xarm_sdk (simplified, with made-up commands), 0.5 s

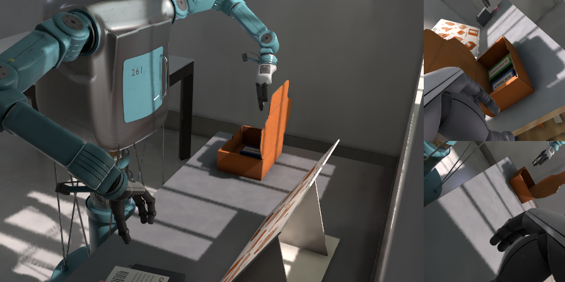R 422 -443 100, 23 3 -97, -9 100 1, 63, tips 15 8 124, 21 85 125, 4 86 125. L 366 366 112, 11 -6 -99, -34 94 -10, 18, tips 15 -24 124, 15 -69 125, 6 -44 74. Base. Camera 991 -1230 763, -41 81 -42, 88 47 5
right.set_servo_cartesian([422.2, -442.8, 99.7, 179.3, 13.7, -174.9])
right.set_gripper_position(561)
right.move_thumb(15.2, 7.6, 124.4)
right.move_index(20.9, 85.4, 125.3)
right.move_middle(4.0, 86.4, 125.4)
left.set_servo_cartesian([365.7, 365.7, 111.9, -174.5, 4.6, -159.8])
left.set_gripper_position(155)
left.move_thumb(15.3, -24.0, 124.3)
left.move_index(15.3, -69.5, 125.2)
left.move_middle(6.5, -43.7, 73.8)
base.move(0.0, 0.0, 0.0)

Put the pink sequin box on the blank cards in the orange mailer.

right.set_servo_cartesian([418.5, -556.1, 86.2, 180.0, 14.7, -174.7])
right.move_thumb(15.3, 6.7, 124.4)
right.move_index(20.8, 85.4, 125.3)
right.move_middle(4.0, 86.2, 125.3)
left.set_servo_cartesian([365.8, 365.6, 111.9, -174.5, 4.6, -159.8])
left.set_gripper_position(153)
left.move_thumb(15.0, -24.7, 124.5)
left.move_index(15.2, -69.2, 125.9)
left.move_middle(6.4, -43.2, 73.3)
base.move(0.0, 0.1, 0.0)
